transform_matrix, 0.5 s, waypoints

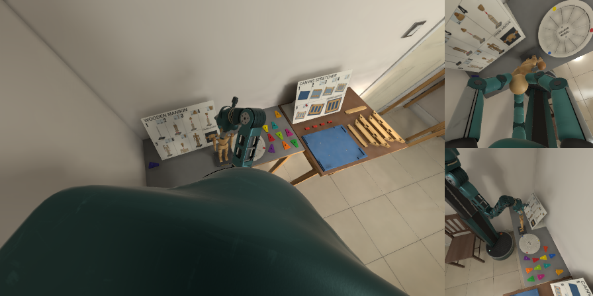R 452 153 1118, 10 24 -97, -40 -88 -26, 28, tips 0 -22 152, 19 11 152, -20 11 152. Base. Head 21 64. Camera 89 22 1704, 42 16 -90, 35 -94 0
matrix: 0.911 -0.398 0.105 0.452 -0.412 -0.879 0.239 0.153 -0.003 -0.261 -0.965 1.118; gripper: 0.028; thumb: 0.000 -0.022 0.152; index: 0.019 0.011 0.152; middle: -0.020 0.011 0.152
base: 0.000 0.000 0.000
head: 0.359 1.108

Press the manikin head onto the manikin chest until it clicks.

matrix: 0.912 -0.398 0.104 0.451 -0.411 -0.880 0.239 0.153 -0.003 -0.261 -0.965 1.111; gripper: 0.013; thumb: 0.000 -0.006 0.145; index: -0.001 0.000 0.141; middle: 0.001 -0.001 0.141
